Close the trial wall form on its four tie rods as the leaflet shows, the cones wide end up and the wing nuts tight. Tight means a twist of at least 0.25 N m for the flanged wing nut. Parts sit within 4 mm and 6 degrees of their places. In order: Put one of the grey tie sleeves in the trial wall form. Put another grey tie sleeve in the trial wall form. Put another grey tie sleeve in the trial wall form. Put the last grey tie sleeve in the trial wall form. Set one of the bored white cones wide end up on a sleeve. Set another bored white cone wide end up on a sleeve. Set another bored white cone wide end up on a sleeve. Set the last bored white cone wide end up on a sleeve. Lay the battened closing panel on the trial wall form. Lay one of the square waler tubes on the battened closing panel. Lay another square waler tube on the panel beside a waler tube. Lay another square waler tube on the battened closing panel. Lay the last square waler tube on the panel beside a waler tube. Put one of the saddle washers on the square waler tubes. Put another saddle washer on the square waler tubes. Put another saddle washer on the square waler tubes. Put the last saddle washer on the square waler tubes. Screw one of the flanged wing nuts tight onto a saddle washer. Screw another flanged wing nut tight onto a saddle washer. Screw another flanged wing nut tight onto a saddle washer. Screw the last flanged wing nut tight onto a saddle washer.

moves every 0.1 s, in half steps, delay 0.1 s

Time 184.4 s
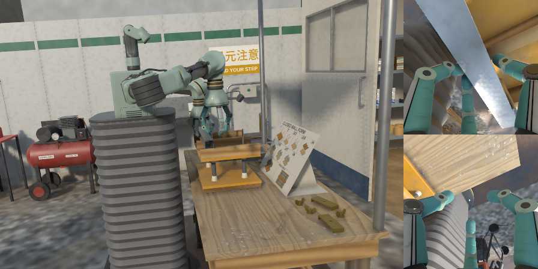C512 R510556529500600500424500435060t500462646i532519647m467519646e457512486 L492582633499600501599501516037t500547646i516489643m493489644e504533701

Lt500511500i523488503m463485501
Lt500502500m479492500
Lt500496500m493498501
Lt500494500i502499500
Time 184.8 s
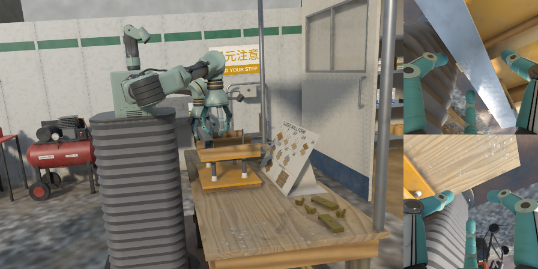C512 R510556529500600500424500435060t500462646i532519647m467519646e457513486 L492582633499600501599501517089t500558647i542476646m456474646e504533701

Lt500494500
Lt500495500
Lm500501500
L498498502t500498500
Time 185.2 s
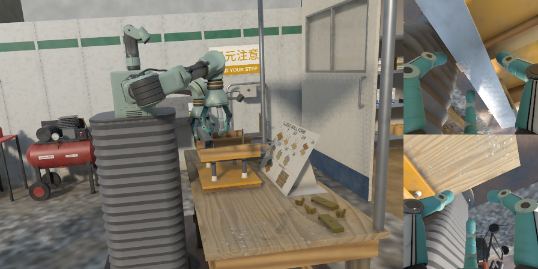C512 R510556529500600500424500435060t500462646i532519647m467519646e457513486 L492582633499600501599501517085t500551647i543475646m456474647e504533701

hold
hold
hold
L498498504
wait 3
L496482504
L498464504t500496500i496502500m504502500
